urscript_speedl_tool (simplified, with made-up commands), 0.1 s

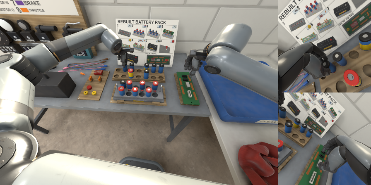R 250 332 400, 1 100 0, 6 0 100, 37, tips 17 20 123, 26 73 125, 6 74 125, -13 40 67. L -99 418 580, 0 100 -1, -6 -1 -100, 26, tips 17 -26 123, 26 -69 125, 6 -68 124, -13 -40 65. Base. Head 9 52. Camera 496, 0 78 62, 100 0 0

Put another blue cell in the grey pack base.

right: speedl(in_tool([0.000, 0.000, 0.000, 0.00, 0.00, 0.00]), a=5)
right: rq_move(157)
right: set_thumb([0.000, 0.000, 0.000])
right: set_index([0.000, 0.000, 0.000])
right: set_middle([0.000, 0.000, 0.000])
right: set_ring([0.000, 0.000, 0.000])
left: speedl(in_tool([0.000, -0.001, -0.032, 0.00, 0.00, 0.00]), a=5)
left: rq_move(229)
left: set_thumb([-0.002, -0.012, 0.002])
left: set_index([-0.005, 0.015, -0.003])
left: set_middle([0.000, 0.016, 0.000])
left: set_ring([0.000, -0.001, -0.015])
set_base([0.000, 0.000, 0.00])
set_head([0.00, 0.00])
